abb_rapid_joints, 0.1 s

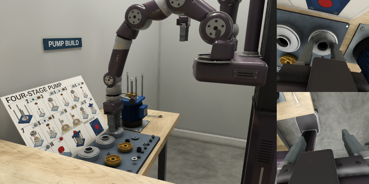R joints 25 -4 0 132 0 51 -29, 286 -294 1156, 1 0 -100, 6 -100 0, 94. L joints 4 53 43 64 1 19 -2, 459 216 774, -1 0 -100, 5 -100 0, 46. Torso joints 778. Base. Camera -24 996 1180, 41 -88 -26, -91 -42 0
T_ROB_R: MoveAbsJ [25.4,-3.9,-0.2,132.4,0.4,51.1,-28.9], vmax, fine, tool0;
T_ROB_R: g_MoveTo 94.0;
T_ROB_L: MoveAbsJ [4.0,53.3,43.4,64.4,0.7,19.4,-1.5], vmax, fine, tool0;
T_ROB_L: g_MoveTo 46.1;
Set_torso [777.7];
Set_base [0.0,0.0,0.0];

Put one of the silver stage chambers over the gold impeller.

T_ROB_L: MoveAbsJ [4.0,53.0,43.7,64.6,0.1,18.8,-1.0], vmax, fine, tool0;
T_ROB_L: g_MoveTo 25.1;
